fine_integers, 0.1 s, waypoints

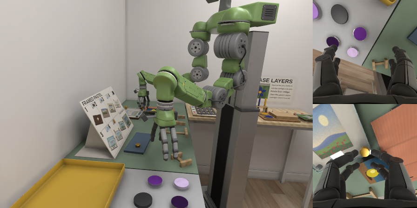R 404 -464 51, -6 5 -100, -63 -78 0, 29, tips 19 -22 147, 18 23 147, -18 22 146, -18 -22 146. L 411 393 139, 0 0 -100, 17 -98 0, 126, tips 18 74 147, 18 -74 147, -18 -74 147, -18 74 147. Base. Camera 549 1036 478, -16 -95 -26, -99 15 4
40401,-46415,5132,-29364,10454,1109,2906,1853,-2247,14681,1842,2259,14690,-1842,2216,14638,-1842,-2190,14624,41137,39271,13909,-31271,-2727,-31,12610,1842,7400,14658,1842,-7407,14654,-1842,-7407,14654,-1842,7407,14654,0,0,0

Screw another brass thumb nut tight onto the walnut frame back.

40103,-46882,5137,-30736,5768,1183,2880,1853,-2243,14650,1842,2234,14688,-1842,2213,14634,-1842,-2193,14620,41133,39347,13883,-31301,-2708,87,12610,1842,7401,14657,1842,-7409,14653,-1842,-7409,14653,-1842,7409,14653,-16,-1,-2
